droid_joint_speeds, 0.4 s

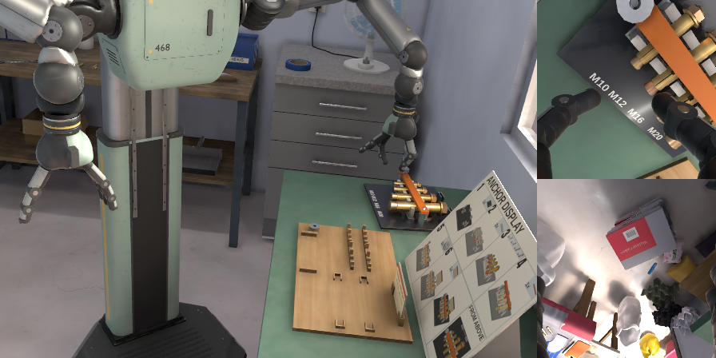R joints -30 118 22 132 -66 11 57, 381 -358 249, 0 0 -100, 0 100 0, 126, tips 0 -75 145, 23 74 147, 0 74 147, -23 74 147. L joints 42 102 -73 105 -59 1 -74, 295 597 111, 0 0 -100, 98 19 0, 39, tips 0 29 145, 23 -101 130, 0 -28 146, -23 -101 131. Torso joints 795. Camera 1330 -633 788, -72 54 -44, 57 82 8

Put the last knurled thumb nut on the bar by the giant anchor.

[0.00, 0.00, 0.00, 0.00, 0.00, 0.00, 0.00, 0.00, 0.000, 0.000, 0.000, 0.000, 0.000, 0.000, 0.000, 0.000, 0.000, 0.000, 0.000, 0.000, 0.00, -0.24, 0.11, 0.51, -0.18, -0.39, 0.92, 0.69, 0.000, 0.000, 0.000, 0.000, 0.000, 0.000, 0.000, 0.000, 0.000, 0.000, -0.002, -0.003, 0.000]
